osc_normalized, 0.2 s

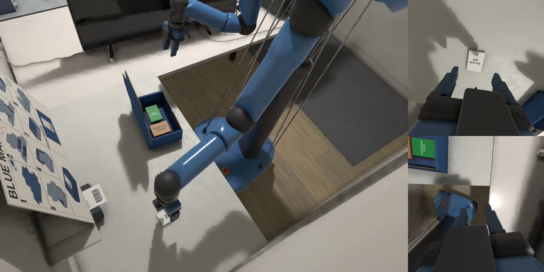R 384 -208 967, 18 11 -98, 51 -86 0, 42. L 507 490 893, 0 0 -100, 36 -93 0, 79. Base. Camera 554 779 1877, -21 -48 -85, -97 22 11

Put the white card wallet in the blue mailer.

[0.000, 0.000, 0.000, 0.000, 0.000, 0.000, 0.10, -0.002, 0.005, -0.199, 0.000, 0.000, 0.000, -0.68, 0.000, 0.000, 0.000]
